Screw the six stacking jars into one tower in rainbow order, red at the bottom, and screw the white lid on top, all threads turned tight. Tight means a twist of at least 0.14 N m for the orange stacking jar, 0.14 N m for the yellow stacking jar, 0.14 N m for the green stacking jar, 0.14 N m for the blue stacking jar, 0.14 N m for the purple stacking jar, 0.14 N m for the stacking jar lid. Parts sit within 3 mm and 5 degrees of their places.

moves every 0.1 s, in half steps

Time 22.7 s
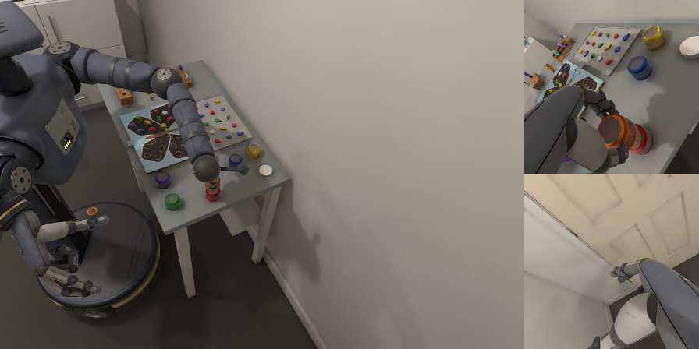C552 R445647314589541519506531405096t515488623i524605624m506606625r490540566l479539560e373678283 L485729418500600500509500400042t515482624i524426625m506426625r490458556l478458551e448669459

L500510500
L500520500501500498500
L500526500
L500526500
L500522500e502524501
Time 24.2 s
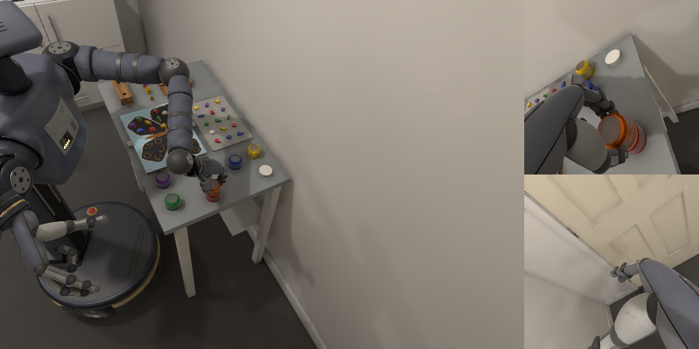C552 R444646314589541520506531405096t515488623i524605624m506606625r490540566l479539560e373678283 L485737417501600499430500429041t515482624i524426625m506426625r490458556l478458551e450671479

L500512500502618501500
L498512499502616501500e485486597
L497512500500616500500e479488594
L497512500499610502500e478492580
L497512500500602503500e480496562
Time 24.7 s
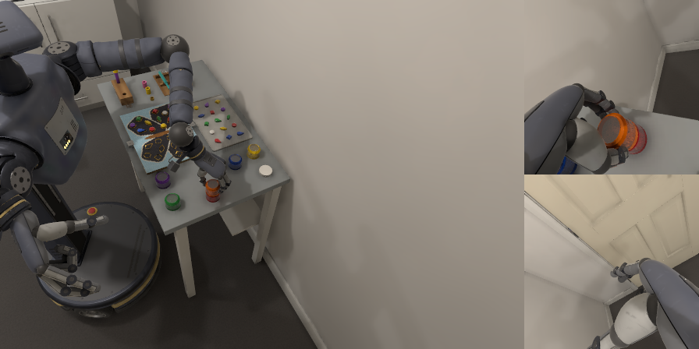C552 R444647314589541520506531405096t515488623i524605624m506606625r490540566l479539560e373678283 L485737417501600500404501527041t515482624i524425625m506426625r490457556l478458551e446667503

L497512500502590501500e485494540
L496512502500574500500e492494519
L496512502499564502500
L497512500499562502500
L497512500499562502500e502544504
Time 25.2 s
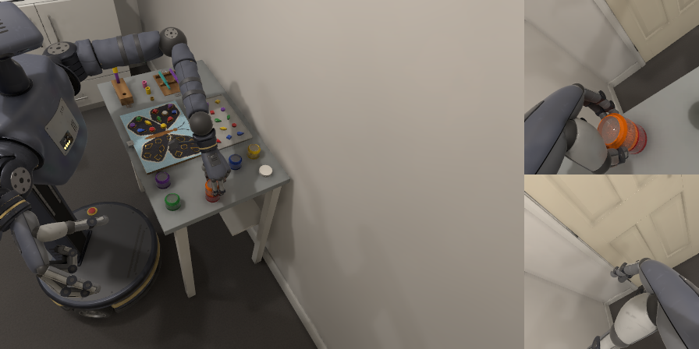C552 R445647314589541520506531405096t515488623i524605624m506606625r490540566l479539560e373678283 L485737417501600500451500587041t515482624i524426625m506426625r490457556l478458551e444666509

Re500500500 L497512500500562500500e500576503
L499512502502564501500e502594491
L499512502500562503500e502588478
L499512502499556502500
L499512502500546500500
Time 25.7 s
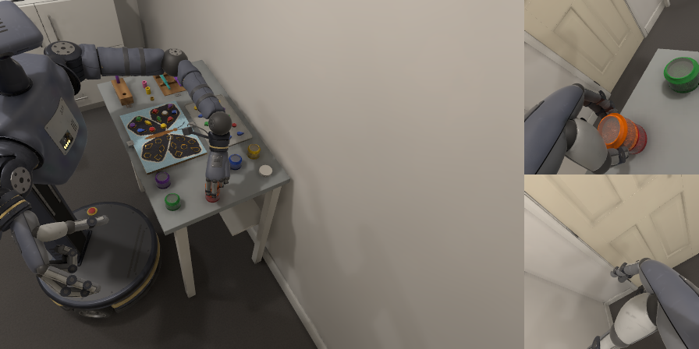C552 R445647314589541519506531405096t515488623i524605624m506606625r490540566l479539560e373678283 L485738417501600499504501600041t515482624i524426625m506426625r490457556l478458551e444684506

L497510500502528501500
hold
hold
hold
L499508502500498500500t504469492i498516497m500515495
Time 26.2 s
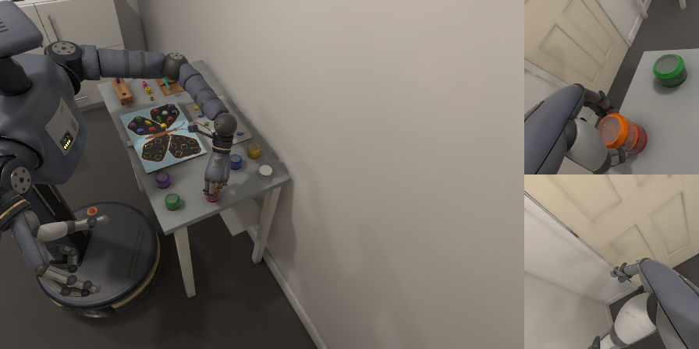C552 R445647314589541519506531405096t515488623i524605624m506606625r490540566l479539560e373678283 L485738417501600499516501599041t515482624i524426625m506426625r490457556l478458551e445685503

L499506502502496501500t501491499i499505499m500505499
L500502500502496501500t500501500i500499500m500499500
L500500500500492500500t500502500i500498500m500498500
L502500501500476500500t500502500i500497500m500497500
L502500501500458500500t500504500i500496500m500496500
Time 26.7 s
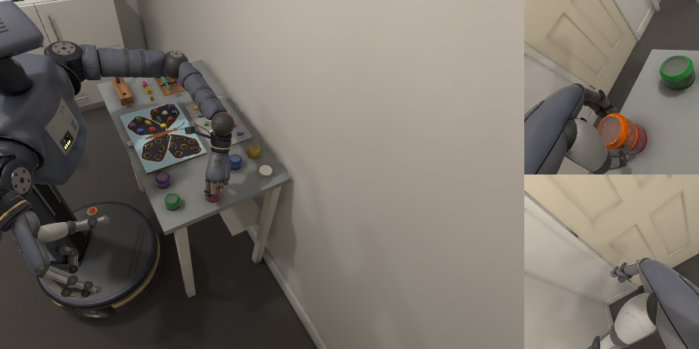C552 R445647314589541520506531405096t515488623i524605624m506606625r490540566l479539560e373678283 L485738417500600500506500600047t515485624i524423625m506423625r490457556l478458551e444685505

L500500500500444500500t500509500i500490500m500490500r500500503l500501501
L499500502500434500500t500506500i500493500m500493500r500501504l500502505e494464526
L498498499500428500500t500503500i500496500m500496500r500504505l500501504e494464523
L498498499499424502500t500499500r500502506l501501506e494500513
L500500500499422502500r500500504
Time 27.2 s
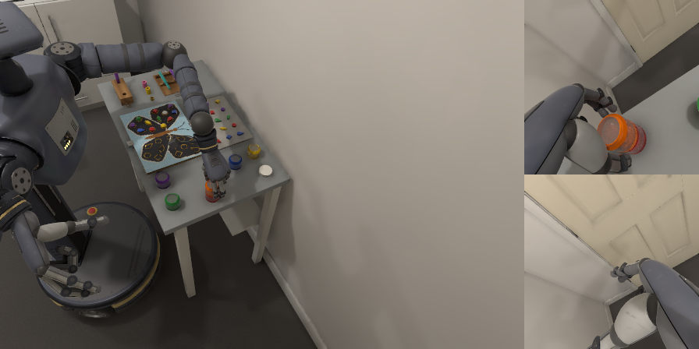C552 R445647314589541520506531405096t515488623i524605624m506606625r490540566l479539560e373678283 L485738417499600500442500581061t515492624i524415625m506415625r490460563l479460557e443680511

L502500501500420500500r500499503l501501504
L500500500501412498500r500500502l500500502
L501500498500402500500
L501500498500392500500
L503500500500386500500
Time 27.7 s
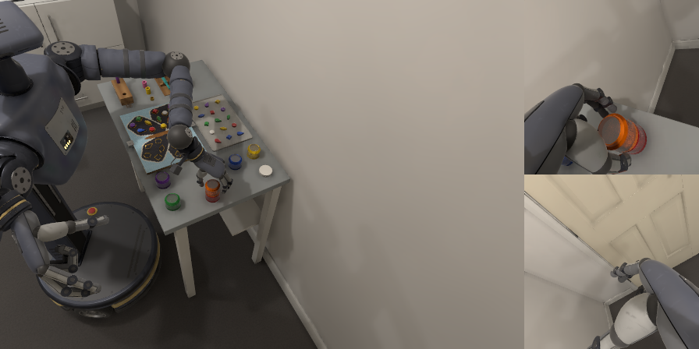C552 R445647314589541519506531405096t515488623i524605624m506606625r490540566l479539560e373678283 L485738417500600499400500506061t515491624i524415625m506415625r490460565l479461559e446683501

L502500501500382500500e520518397
L500500500502382501500e515506393
L498502499503382503500e513468386
L497500500503382503500e507450394
L499496502503382500500e498476402
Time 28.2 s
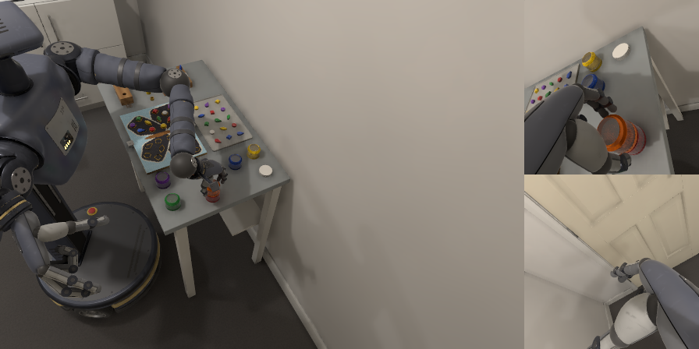C552 R445647314589541519506531405096t515488623i524605624m506606625r490540566l479539560e373678283 L485738417500600499440499420061t515491624i524415625m506415625r490460565l479461559e450680474

L499500502502382501500e491488410
L500500500500402500500e490478427
L500496500500430500500e491476451
L498498499500460500500
L500500500500484500500
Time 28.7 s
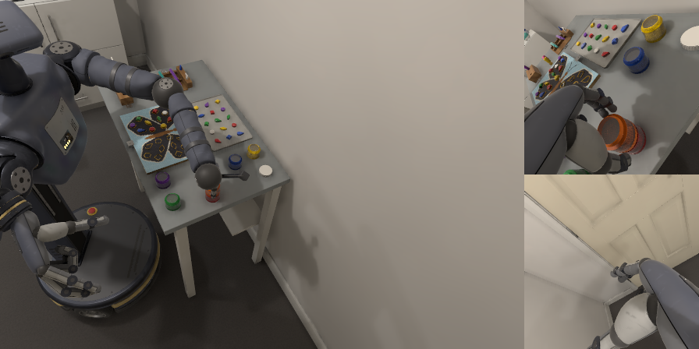C552 R445647314589541519506531405096t515488623i524605624m506606625r490540566l479539560e373678283 L485737417500600500514500401061t515491624i524415625m506415625r490460565l479461559e447676458

hold
hold
Lt500499500m500501500
Lt500495500i500505500m500505500
L497498500500502500500
L497500500500500500500t500495500i500505500m500505500
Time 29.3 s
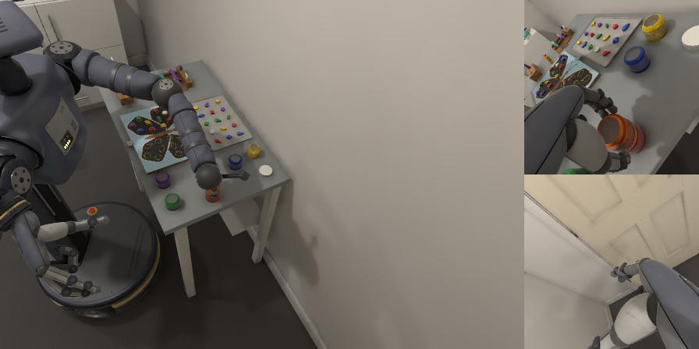C552 R445647314589541520506531405096t515488623i524605624m506606625r490540566l479539560e373678283 L485737417500600500514500401054t515488624i524419625m506419626r490460565l479461559e447677458

Lt500496500i500505500m500505500e501492496
Lt500496500i500505500m500505500
L500498500500502500500t500496500i500505500m500505500
L500500500500500500500t500501500i500505500m500501500
Lt501485498i499507499m500507498r500500499l500500499
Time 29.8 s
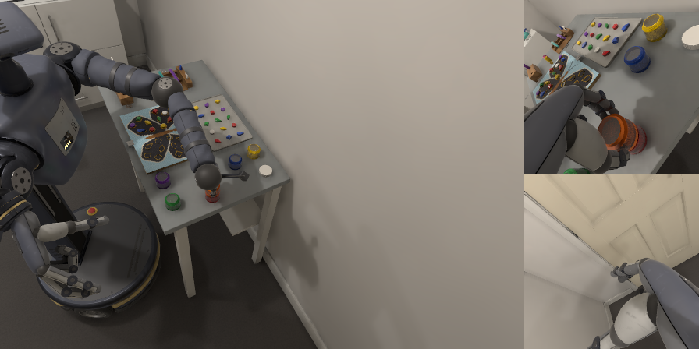C552 R445647314589541519506531405096t515488623i524605624m506606625r490540566l479539560e373678283 L485737417500600500514500401046t515485625i524424626m506424626r490460565l479461559e447675457

Lt502469492i498514497m500514495r500500497l500500497
L500500500500506500500t504456485i498519495m499520493l501500497
L500502500500526500500t504458486i498520495r500500497
L500506503500550500500t504458485i497522494m500522492r500500497l501499498e507504532
L500508503500580500500l501499498e510510557
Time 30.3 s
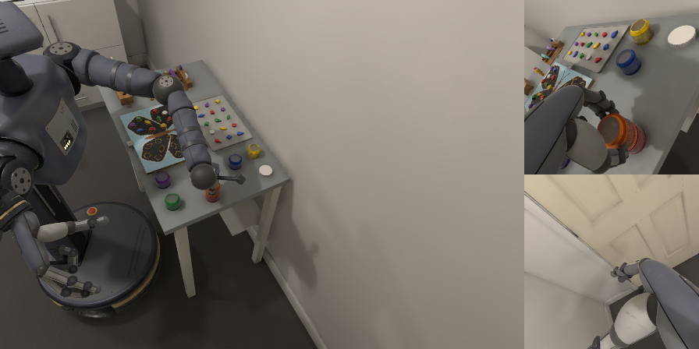C552 R445647314589541520506531405096t515488623i524605624m506606625r490540566l479539560e373678283 L485738417500600500501500400042t515482624i524425625m505425625r490460562l479461556e448675461

L502510501499602502500r500500497l500500498e511510571
L502510501500612500500l500500498e508498587
L500510500500616500500r500499497l500500498e506482590
L500510500500616500500e501486597
L500510500502616501500l500499498e493488600
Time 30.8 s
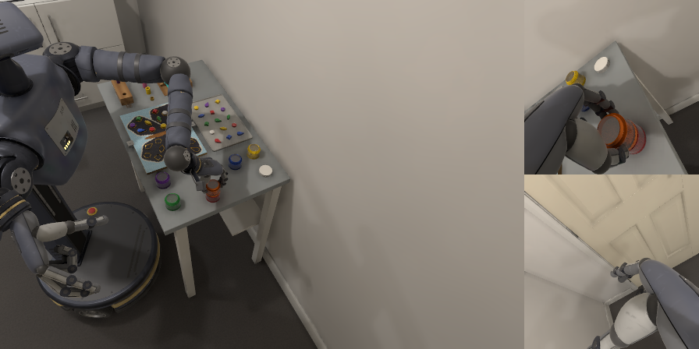C552 R445647314589541520506531405096t515488623i524605624m506606625r490540566l479539560e373678283 L485738417501600500413500451042t515482624i524425625m506425625r491459558l479460553e450673483

L500510500502616501500i498522494r499499498e487490598
L499510502500616500500e481492593
L497510500499610502500e477494587
L497510500499604502500e479496566
L497510500500592500500e484494544
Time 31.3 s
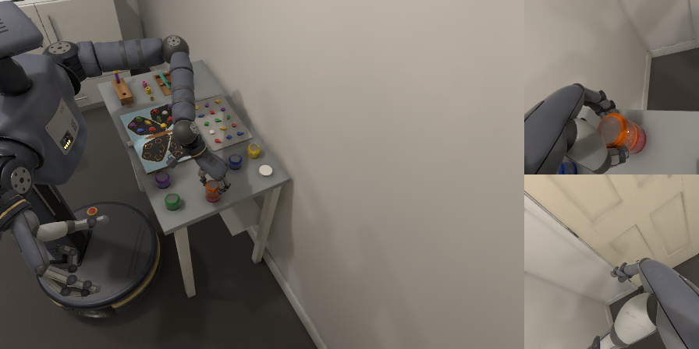C552 R445647314589541520506531405096t515488623i524605624m506606625r490540566l479539560e373678283 L485738417500600500413500549042t516482624i525426625m507425625r490458556l478459551e445669505

L499510502500576500500e490492525
L499510502500568500500
L502510501499564502500
L502510501499562502500
L502510501500562500500e501564498
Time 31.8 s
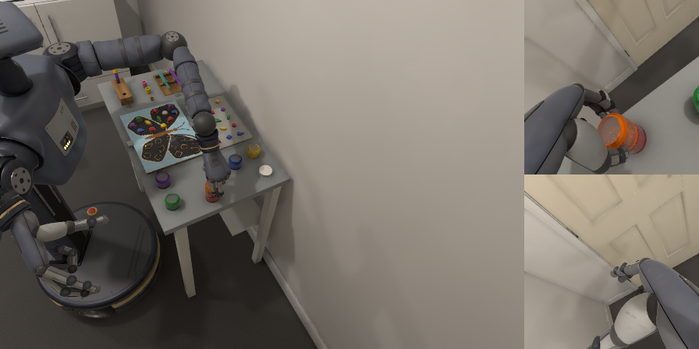C552 R445647314589541519506531405096t515488623i524605624m506606625r490540566l479539560e373678283 L485738417500600500460500592042t516482624i525426625m507425625r490458556l478459551e444670509

L500510500500564500500e499586494
L500510500499560502500e500586482
L500510503499554502500e503564471
L499510502499540502500
L499510502500520500500
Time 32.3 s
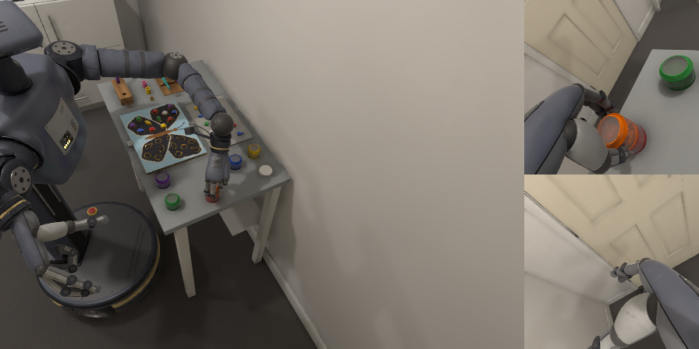C552 R445647314589541520506531405096t515488623i524605624m506606625r490540566l479539560e373678283 L485738417500600499509501600042t516482624i525426625m507425625r490458556l478459551e444687505

hold
hold
L502506501t502465489i497518496m499517495r500499500l500499500
L502504501500496503500t501486498i499507499m500507499
L502502501t500501500i500499500m500499500r500501500l500501500
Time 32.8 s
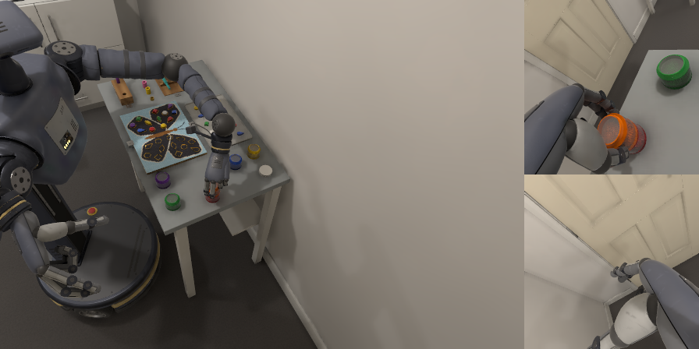C552 R445647314589541520506531405096t515488623i524605624m506606625r490540566l479539560e373678283 L485738417500600500510500599042t516483624i525425626m506425625r490458556l478458551e444687504

L500500500500492500500t500502500i500498500m500498500r500501500l500501500
L500500500500476500500t500503500i500497500m500497500
L500500500500458500500t500503500i500496500m500497500
L502500501500442500500t500509500i500491500m500491500r500501502l501501502
L500498500500432500500t500506500i499494500m500493500r500501506l501501505
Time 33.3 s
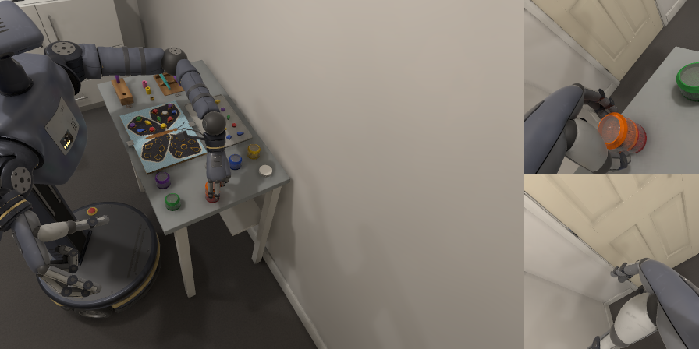C552 R445647314589541520506531405096t515488623i524605624m506606625r490540566l479539560e373678283 L485738417500600500481500598054t516488625i525419626m507419625r490459557l478459552e443684509

L500498500499426502500t500503500m500496500r500501505
L498500499499424502500
L500500500500424500500r500500502l500500502
L500500500500422500500r500500502
L500500500500410500500r500500502l500500502
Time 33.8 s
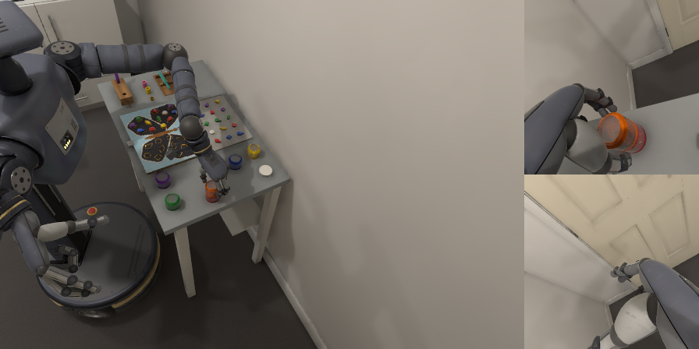C552 R445647314589541519506531405096t515488623i524605624m506606625r490540566l479539560e373678283 L485738417500600500423500563061t515491624i524416626m507415625r490460563l478460557e443680510

L501500498500396500500r500500502
L503498500500388500500r500500502l500500502
L501500498500386500500r500500502l501500501e523514403
L501500498500384500500
L500500500502384501500l501501501e513510394
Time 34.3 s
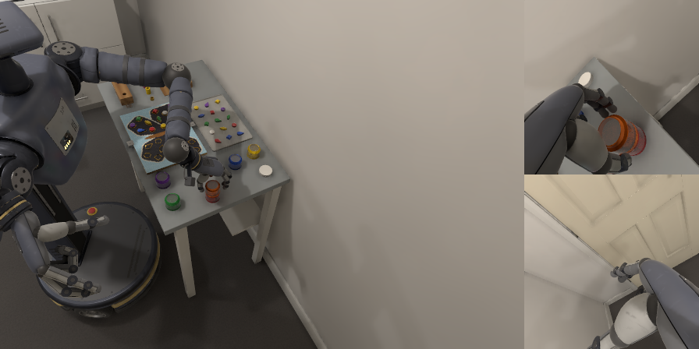C552 R445647314589541519506531405096t515488623i524605624m506606625r490540566l479539560e373678283 L486738417500600498409500458061t515491624i524416626m507415625r490460566l479460559e448685489

L497502500503384503500e509474391
L497500500503384503500e504454397
L500498500502382501500e495474405
L499500502500386500500e491480417
L499500502500408500500e492478431
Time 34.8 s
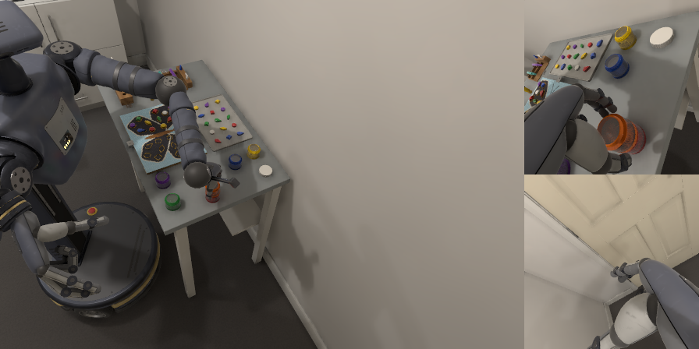C552 R445647314589541519506531405096t515488623i524605624m506606625r490540566l479539560e373678283 L485738417500600500484500401061t516491624i524416626m507415625r490460566l479461560e448679464

L500498500500436500500e493482452
L500498500500466500500
L500498500
hold
hold
Lt499498500i500502500m500503500
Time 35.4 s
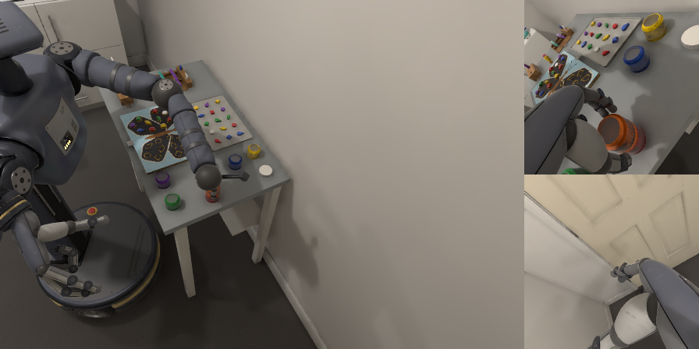C552 R445647314589541519506531405096t515488623i524605624m506606625r490540566l479539560e373678283 L485738417500600500514500401061t516491624i524416626m507415625r490460566l479461560e447677457

Lt499495500i500505500m500505500
Lm500505500
L500500500500498500500t500496500i500505500m500505500
L500500500500500500500t500496500i500505500m500505500
Lt500496500i500505500m500505500
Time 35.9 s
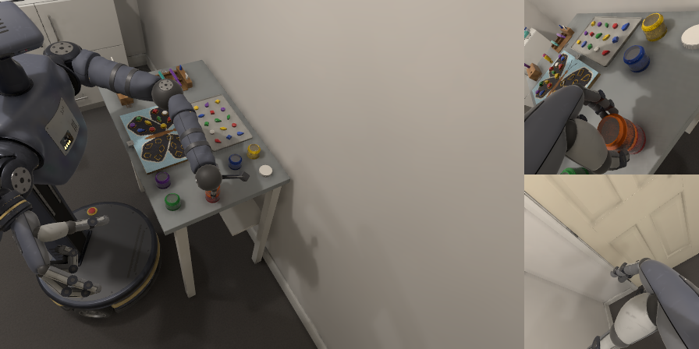C552 R445647314589541519506531405096t515488623i524605624m506606625r490540566l479539560e373678283 L485738417500600500514500401048t515486625i524422626m506422626r490460566l479461560e447677457

Lt500496500i500506500m500505500
L500500500500498500500t500501500i500503500m500500499
L500500500500500500500t501485498i499507499m500507498r500500499l500499499
L500500500500506500500t503468492i498514497m499514495r500500497l500500497e500490503
L499502502500526500500t504456485i498520494m499520493l501500497e505490512
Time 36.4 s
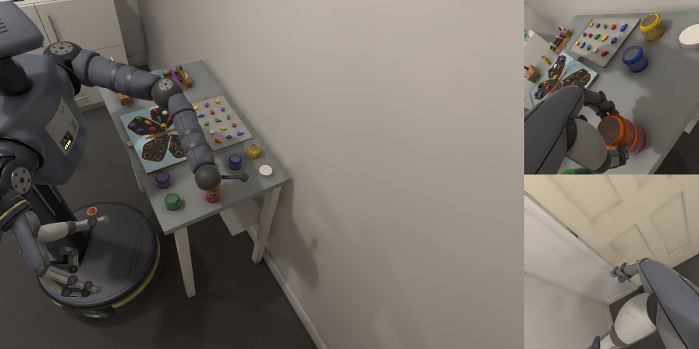C552 R445647314589541520506531405096t515488623i524605624m506606625r490540566l479539560e373678283 L485738417500600500513500401043t515483624i524426626m506425625r490460565l479461559e447676457

L499506502500550500500t504459485i498521494r500500497l501500497e507500532
L499508502499580502500t504458485i497523494m500522493r500500497l501499497e511508553
L502510501499602502500e511510571
L502510501500612500500r500500497l500500498
L500510500500616500500r500500497l500500498
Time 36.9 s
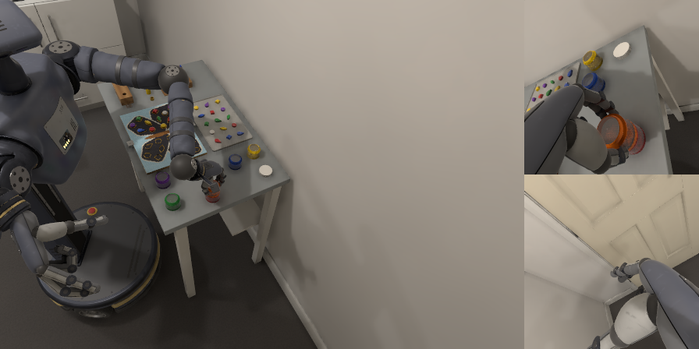C552 R444647314589541520506531405096t515488623i524605624m506606625r490540566l479539560e373678283 L485738417500600500433500426041t515482624i523426625m506426625r490460560l479460554e450676472

L500510500500616500500
L500510500500616500500r500499498l500499498
L500510500500616500500
L499510502502616501500
L499510502502612501500r499499499l500499499e478492583
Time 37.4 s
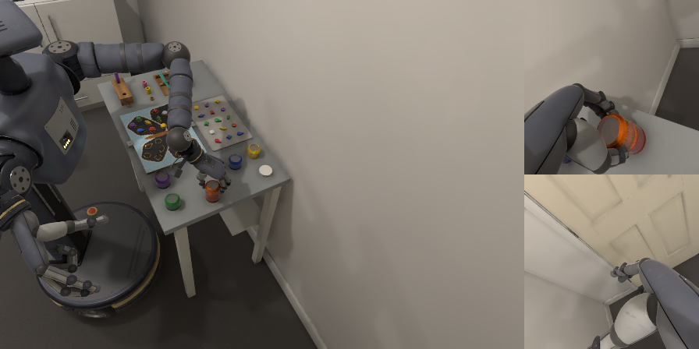C552 R445647314589541520506531405096t515488623i524605624m506606625r490540566l479539560e373678283 L485738417500600500403500523041t515482624i524426626m506426625r490459558l479459552e447671498

L499510502500604500500e479490566
L499510502499590502500e483490546
L500510503499576502500r500499499e491496524
L500510503499568502500
L502510501500564500500
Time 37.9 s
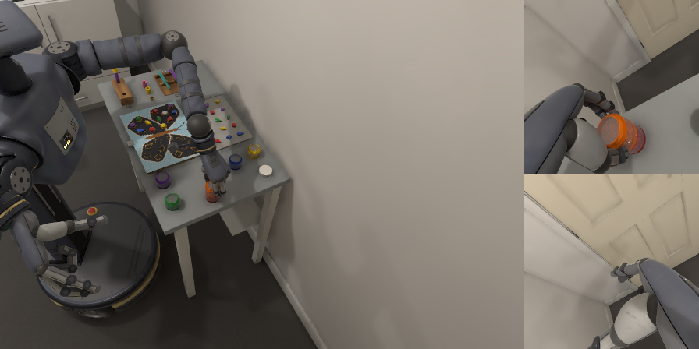C552 R445647314589541519506531405096t515488623i524605624m506606625r490540566l479539560e373678283 L485738417500600500440500580041t515483624i523426626m506426625r490458556l478458551e444668509

L502510501500562500500
L502510501500562500500e500558500
L502510501499564502500e499578494
L499510502499562502500e501574483
L499510502500554500500e506554471
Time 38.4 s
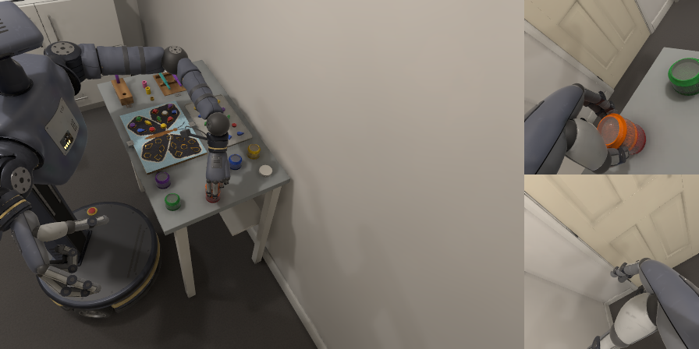C552 R445647314589541519506531405096t515488623i524605624m506606625r490540566l479539560e373678283 L485738417501600499498501600041t516482624i524426626m506426625r490458556l478458551e444682507

L500510500502540501500t502458485r500499499e505526475
L500510500500520503500
hold
hold
hold
L502500501500500500500
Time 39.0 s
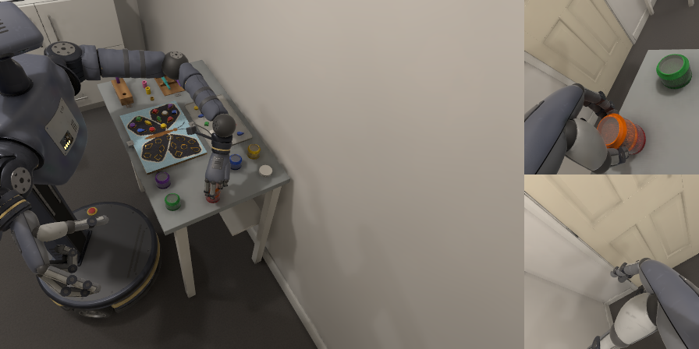C552 R445647314589541519506531405096t515488623i524605624m506606625r490540566l479539560e373678283 L485738416500600499511501599041t515482624i523426626m506426625r490457556l478458551e445685504

hold
hold
hold
R500502503t500501500i500499500m500499500 L500502500t503460486i498521494m499520493
R508514509t500509501i500488501m500491500 L500506500500494500500t501480496i499511498m500510497
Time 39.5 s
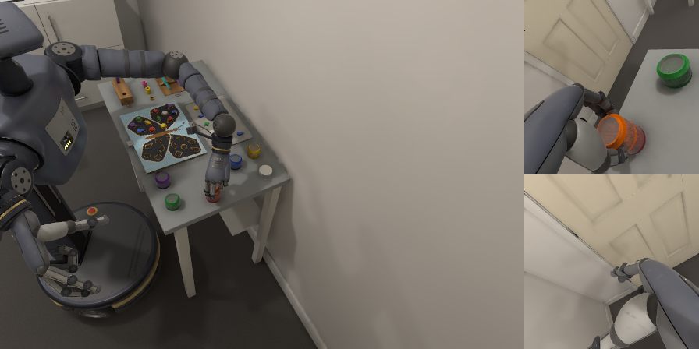C552 R445647314589541519506531405096t515488623i524605624m506606625r490540566l479539560e373678283 L485738417500600499511501599041t514482624i524426626m506426625r490457556l478458551e445685504

R519528521499496502500t500512501i500485501m500488500 L500508500500490500500t501500500i499500500m501500500
R535552536497480503500t500513501m500488500 L499508502502488501500t501501500i500498500m500498500
R549574551493464505500t500504500m500495500 L499504502502486501500t501502500i500497500m500497500
R557586557492450506500t500504500i500499500m500495500 L500486500t501503500i500496500m500497500
R557586560489442507500t500507500i500496500m500496500l500500499 L505462507500494500500t501508500i500492500m500492500r500501502l500501502
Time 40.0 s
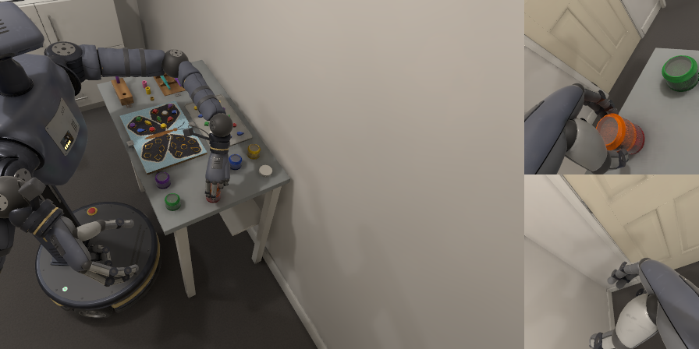C552 R455662325581546538528528408075t515501624i524590625m506593625r490540566l479539560e374689284 L485738417500600500501500600048t514486624i524423626m506422625r490457556l478458551e444683506

R558586561488440505500t500502500i499500500m500498500 L520444532500478500500t501514500i500485500m500485500r500501503l501503503
R559588564487440503500i500501500e487548513 L537440562500456500500t501510500i500489500m500489500r500502507l500502505e479454550
R559588567489440501500e488528508 L556464590500444500500r500500505l500501503e475460562
R556586567489444501500l501500500e499506502 L565494603500440500500r500501503l500500502e469478560
R550578565490450500500 L565510600500442500500t500499500r500500502l501500502e472490550
